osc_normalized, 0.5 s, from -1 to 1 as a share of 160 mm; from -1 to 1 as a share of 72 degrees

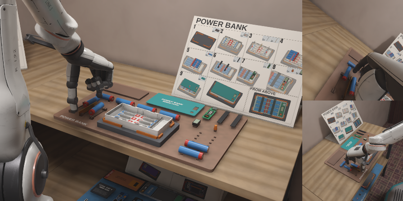R 579 142 52, 0 0 -100, 99 -16 0, 69, tips 21 5 177, 21 128 178, 9 62 105, -14 57 94, -30 55 85. Camera -298 -366 527, 86 29 -43, 34 -94 4

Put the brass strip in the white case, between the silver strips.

[-0.005, -0.005, -0.096, 0.000, 0.000, 0.000, -0.01, 0.000, 0.000, 0.000, 0.000, 0.000, 0.000, 0.000, 0.000, 0.000, 0.000, 0.000, 0.000, 0.000, 0.000, 0.000]
